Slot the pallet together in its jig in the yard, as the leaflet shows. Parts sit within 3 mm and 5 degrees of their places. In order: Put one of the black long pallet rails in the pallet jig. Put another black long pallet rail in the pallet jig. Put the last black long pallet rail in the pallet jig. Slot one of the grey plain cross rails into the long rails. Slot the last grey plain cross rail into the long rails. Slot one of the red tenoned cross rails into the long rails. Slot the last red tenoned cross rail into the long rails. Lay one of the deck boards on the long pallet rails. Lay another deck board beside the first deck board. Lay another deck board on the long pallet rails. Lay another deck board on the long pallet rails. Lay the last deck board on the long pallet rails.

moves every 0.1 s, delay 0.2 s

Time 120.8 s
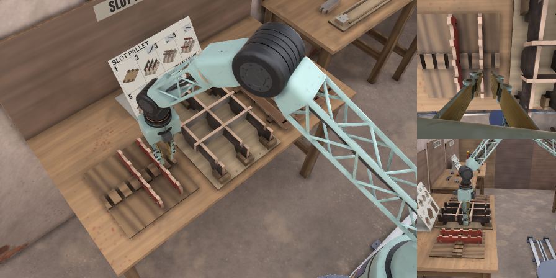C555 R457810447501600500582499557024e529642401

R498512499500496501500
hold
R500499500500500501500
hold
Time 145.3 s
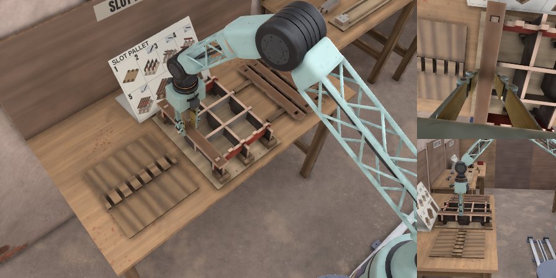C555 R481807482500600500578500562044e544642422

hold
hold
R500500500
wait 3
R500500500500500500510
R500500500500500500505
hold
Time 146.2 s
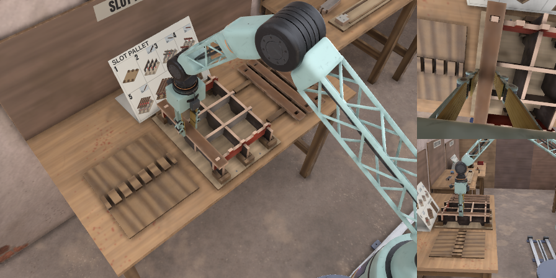C555 R481807482500600500578500562044e544642422

hold
hold
hold
R500497500
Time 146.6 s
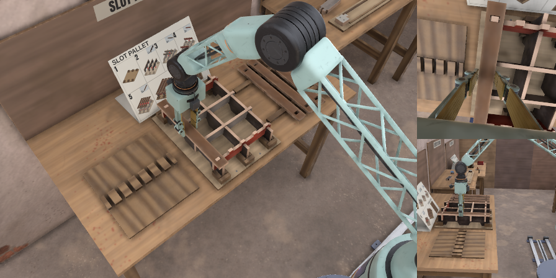C555 R481807482500600500578500562049e544642422

R500488500
R503483502
R510486508
R520492517
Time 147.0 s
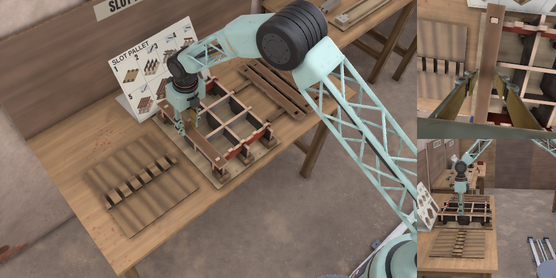C555 R482802482499600501578500562049e546640421

R530496525
R538498531
R540500534
R541500535
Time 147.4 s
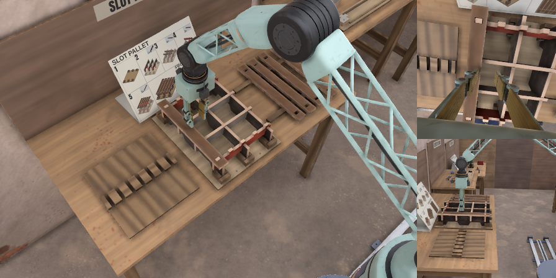C555 R496800493499600500578501562049e554637426

R541500535
R542500534
R541500534
R541500534
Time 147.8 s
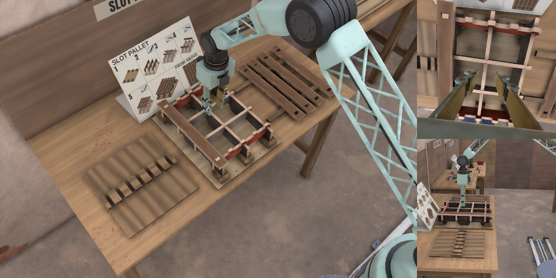C555 R512800506499600500578501562049e565637436

R541500534
R541500534
R541501534
R541503535
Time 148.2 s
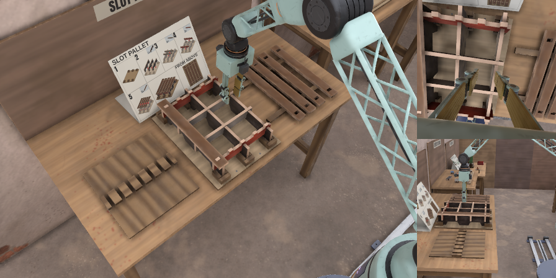C555 R530800521499600499578501562049e576639444

R541503535501501499500
R540505534
R540509533
R540514533
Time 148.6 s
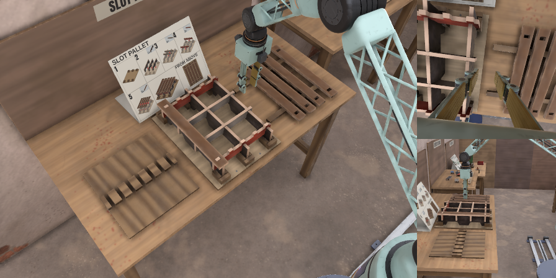C555 R548802535499600499579501562049e587643453

R538518532
R534525528
R527534523
R519536516
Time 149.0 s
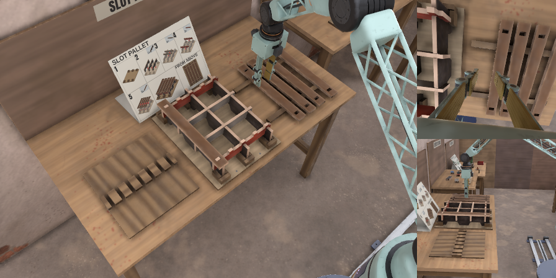C555 R565809549499600499579502562049e597652462

R509531508
R502521502
hold
R499503499
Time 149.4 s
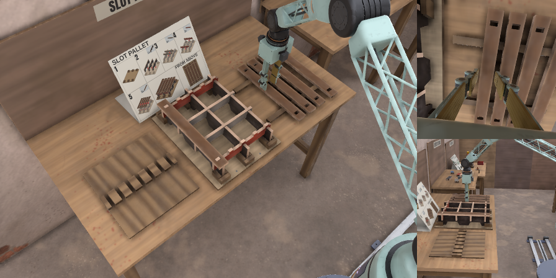C555 R570822553499600499579501562049e599662468

hold
hold
R500506500
R500511500
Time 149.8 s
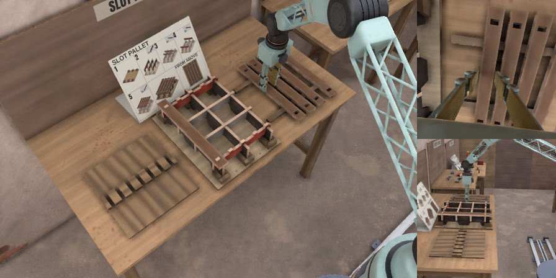C555 R570823553500600500579500562049e598662468

R500514501
R500511500
R500506500
hold
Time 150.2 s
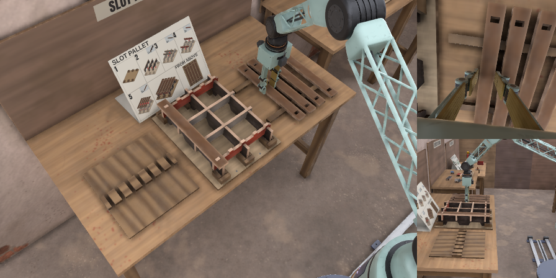C555 R570828553500600500579500562049e598665469

hold
R500500499500500500460
R500501500500500500460
R500500500500500500460
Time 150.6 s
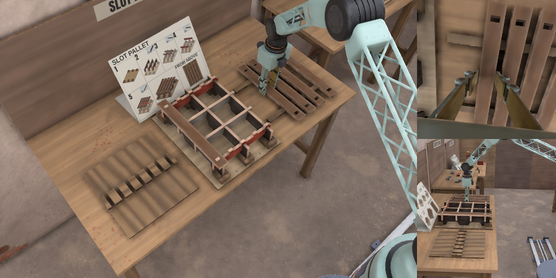C555 R570829553500600500579500562049e598665469

R500500500500500500460
R500500500500500500490
R500500500500500500490
R500493500500500500490
R499481499
R495467496
